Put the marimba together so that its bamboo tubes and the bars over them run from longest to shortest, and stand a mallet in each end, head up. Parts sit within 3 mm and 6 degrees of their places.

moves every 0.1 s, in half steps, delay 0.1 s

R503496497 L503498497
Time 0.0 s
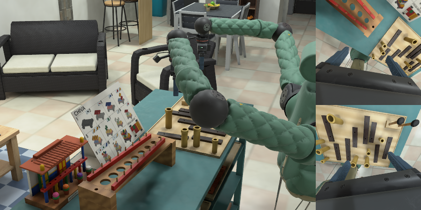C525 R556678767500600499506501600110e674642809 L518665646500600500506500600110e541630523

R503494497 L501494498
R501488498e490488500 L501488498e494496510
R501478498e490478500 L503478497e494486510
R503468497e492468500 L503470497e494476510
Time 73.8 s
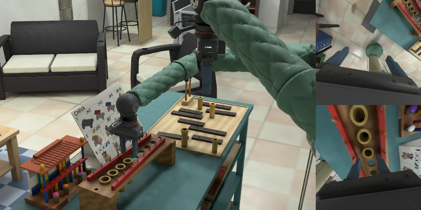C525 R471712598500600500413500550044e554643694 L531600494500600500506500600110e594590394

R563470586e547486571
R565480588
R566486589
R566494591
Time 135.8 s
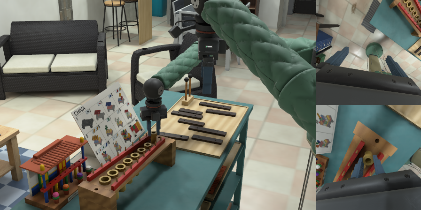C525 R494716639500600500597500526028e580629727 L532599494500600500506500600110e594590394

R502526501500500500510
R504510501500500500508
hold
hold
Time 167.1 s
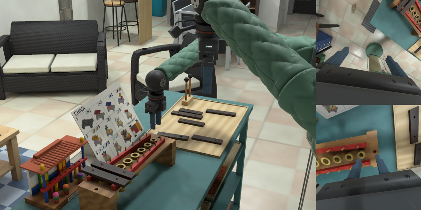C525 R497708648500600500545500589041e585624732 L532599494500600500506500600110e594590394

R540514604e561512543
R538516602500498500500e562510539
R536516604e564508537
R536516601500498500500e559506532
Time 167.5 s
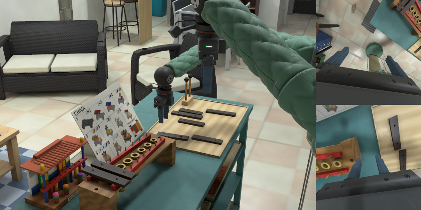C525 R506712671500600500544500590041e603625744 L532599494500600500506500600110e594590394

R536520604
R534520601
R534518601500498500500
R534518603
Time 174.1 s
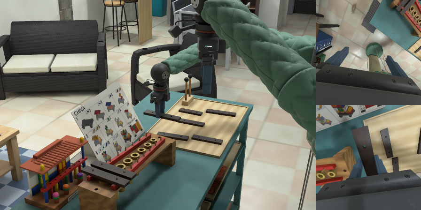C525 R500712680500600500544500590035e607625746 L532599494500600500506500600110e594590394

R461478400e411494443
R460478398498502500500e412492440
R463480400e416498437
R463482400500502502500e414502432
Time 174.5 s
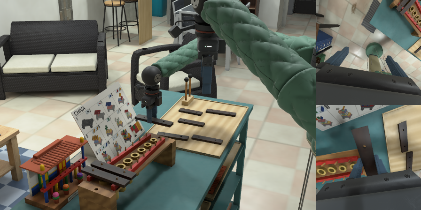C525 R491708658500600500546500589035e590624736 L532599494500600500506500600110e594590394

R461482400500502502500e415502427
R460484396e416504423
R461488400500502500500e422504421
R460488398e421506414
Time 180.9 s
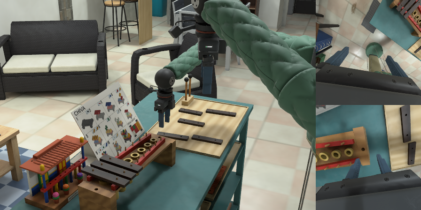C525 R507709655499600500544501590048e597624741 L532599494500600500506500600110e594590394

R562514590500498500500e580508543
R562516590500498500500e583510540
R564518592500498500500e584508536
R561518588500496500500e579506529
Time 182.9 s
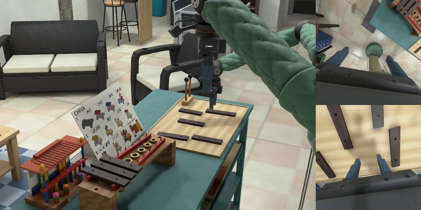C525 R574733755500600500535500594048e691629760 L532599494500600500506500600110e593591394

R558522581500498500500
R551528570
R536530547502498500500
R520532524502498500500
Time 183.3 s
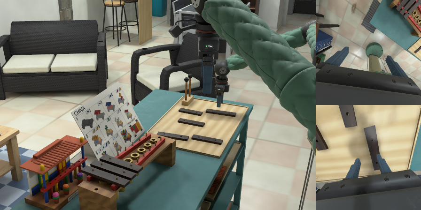C525 R586739773500600499534501594048e700628758 L532599494500600500506500600110e593590394

R505524505
R501510498
hold
hold
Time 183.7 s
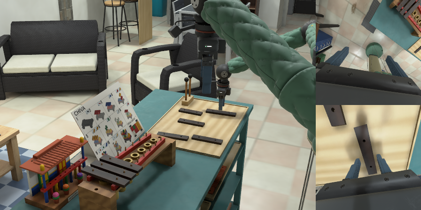C525 R588744776500600500533500594048e698628759 L532599494500600500506500600110e593590394

hold
hold
R500496498
R499496496
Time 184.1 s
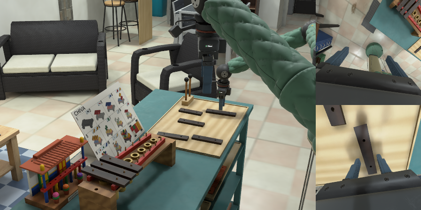C525 R589744776500600500533500594048e699628759 L532599494500600500506500600110e593590394

hold
R501496496
hold
hold
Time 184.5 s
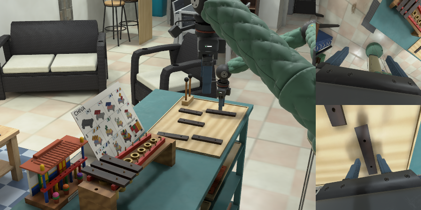C525 R588744776500600500533500594048e698628759 L532599494500600500506500600110e593590394

R502506500
R502516500e480510503
R502524500
R500526500
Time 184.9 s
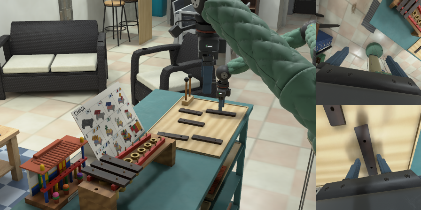C525 R588746776500600500533500595048e697629759 L532599494500600500506500600110e593590394

R503524497
R501516498
R501508498
R501500498
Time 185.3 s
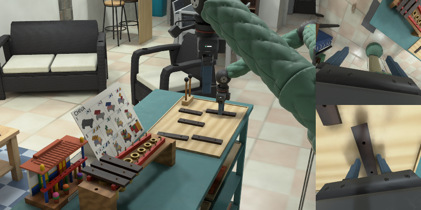C525 R588752776500600500533500594048e694629759 L532599495500600500506500600110e593590394

hold
R502496500500500500460
R501496498500500500460
R501496498500500500460
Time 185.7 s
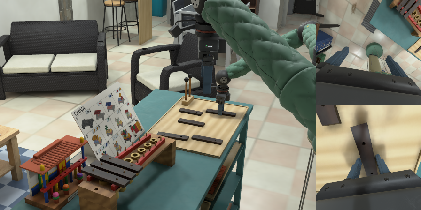C525 R588753776500600500533500594036e694629759 L532599494500600500506500600110e593590394

R501496498500500500490
R502496500500500500490
R502496500500500500490
R501496498
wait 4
R501480498
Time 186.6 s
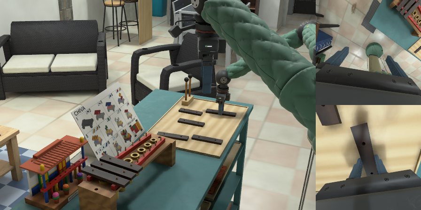C525 R588753776500600500533500594035e694629759 L532599494500600500506500600110e593590394

R501460496
R492438481
R479426464500502500500
R464434441e488502503
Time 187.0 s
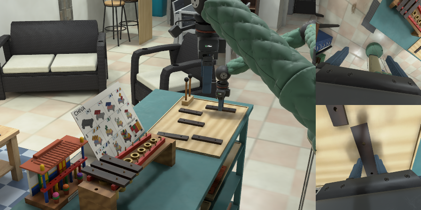C525 R587744773500600500533500594035e697629759 L532599494500600500506500600110e593590394

R449456420500504500500e461508507
R440466409
R442470409500502500500
R442472409500502500500
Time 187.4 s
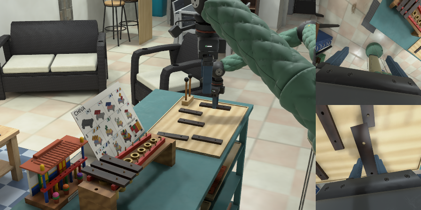C525 R575734756500600500535500594035e693629760 L532599494500600500506500600110e593590394

R442470407
R443470406500502500500
R443470406500504502500
R441470405
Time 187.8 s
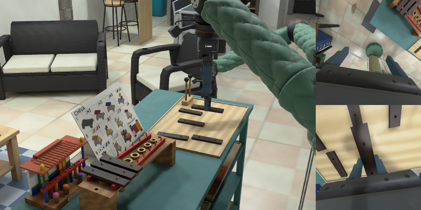C525 R562729737500600500537500593035e680629761 L532599494500600500506500600110e593590394

R442470407498502500500
R442470409500502500500
R442470409500504500500
R442470407e398494493
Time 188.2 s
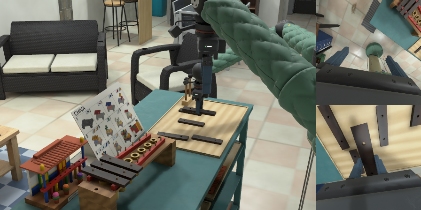C525 R549723717500600500539499592035e664629762 L532599494500600500506500600110e593590394

R442470407e394490487
R441468405500502502500e391490482
R444472408500504500500e395490479
R442470407
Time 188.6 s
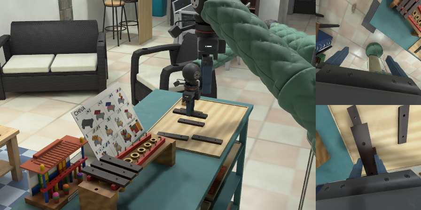C525 R536718697500600500541500591035e644627759 L532599494500600500506500600110e593590394

R442470407498502500500
R441474405
R441474405500502502500e390492458
R442476407500504502500e390488451
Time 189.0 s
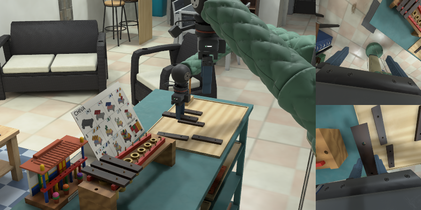C525 R523713677500600500542500591035e623626753 L532599494500600500506500600110e593590394

R442476407e391490447
R444480408500502500500e394496442
R442480409500502500500e398496439
R442484407500502500500e396500432
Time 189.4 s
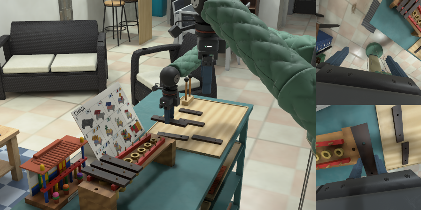C525 R510709657500600500544500590035e602623744 L532599494500600500506500600110e594590394

R442484407500504502500e404500432
R441486405e402500422
R442488409498502500500e410500422
R442488411498502500500
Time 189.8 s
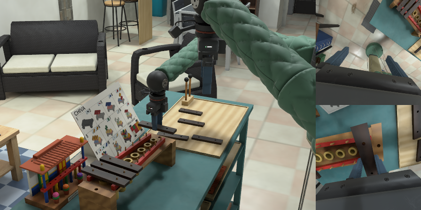C525 R496706637500600501546499589035e582622730 L532600494500600500506500600110e594590394

R442488409
R442492409500502502500
R442494407500504502500e420510403
R442494409e426504400
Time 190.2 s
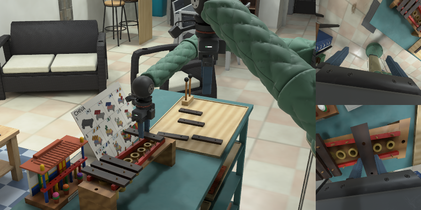C525 R483705616500600500548500588035e566622713 L532600494500600500506500600110e594590394

R442498411498502500500
R452508425498502500500
R462512441500502502500
R480526468500502502500
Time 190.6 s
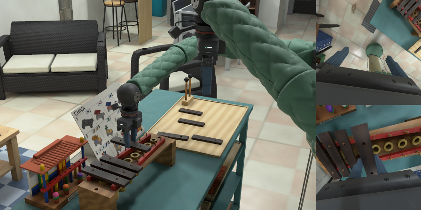C525 R471706598501600500549500587035e553623695 L532600493500600500506500600110e594590394

R493528489
R500516502
hold
hold
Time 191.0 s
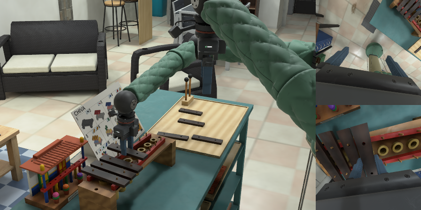C525 R469711595500600500550500587035e550627690 L532599494500600500506500600110e593590394

hold
hold
hold
R503498505
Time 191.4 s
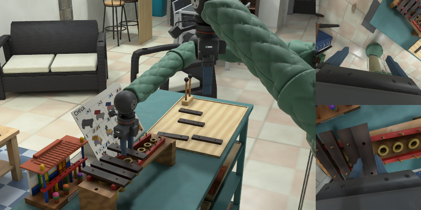C525 R469711594500600500550500587035e550627689 L532600493500600500506500600110e594590394

R504498507e496502491
hold
hold
hold
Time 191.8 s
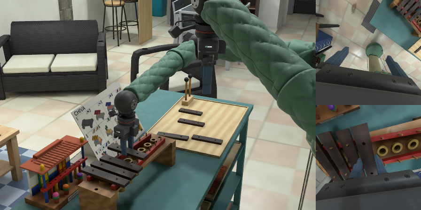C525 R469711595500600500550500587035e550626690 L532599494500600500506500600110e594590394

R502502501
R504508501
R504510501
R502508501
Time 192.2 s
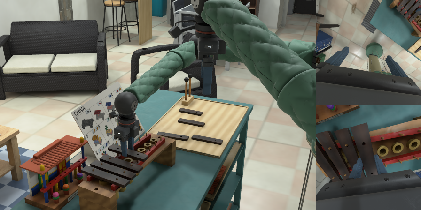C525 R469713595500600500550500587035e550627690 L532600494500600500506500600110e594590394

R502508501
R502510501
R502510501
R502510501
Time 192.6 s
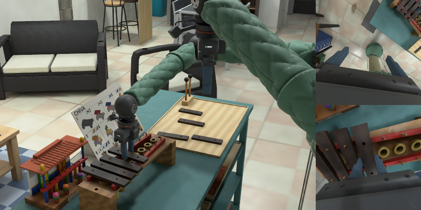C525 R469716595500600500550500587035e550629689 L532600494500600500506500600110e594590394

R503510503
R503510503
hold
R502500501
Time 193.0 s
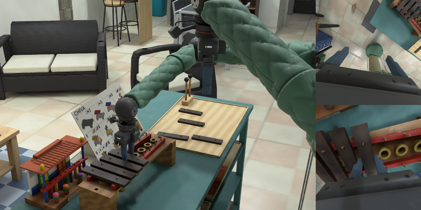C525 R469718595500600500550500587035e550630689 L532600494500600500506500600110e594590394

hold
hold
R502498501500500500510
R502498501500500500506
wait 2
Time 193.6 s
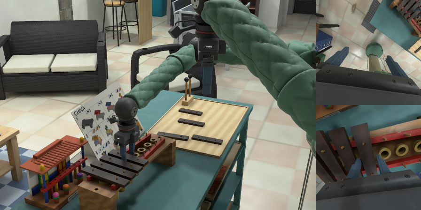C525 R469718595500600500550500587045e550631689 L532600494500600500506500600110e594590394

R502488501
R502474501
R504456509e497482495
R511440522500498500500
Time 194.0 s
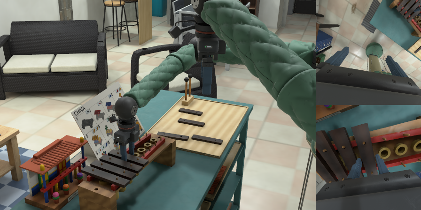C525 R469716595500600500550500587041e550630689 L532600494500600500506500600110e594590394

R522444544500496500500
R536470574500496500500
R542488593500496500507e542498564 Le489506507
R544498603500496500500e546498567
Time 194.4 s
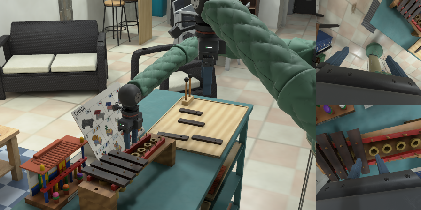C525 R473707604500600500548500588041e555624699 L532600494500600500506500600110e594590394

R546502600500496500500e550504566
R545502598500494500500e552508564
R546502600e556506563
R546500602500496498500e560504562
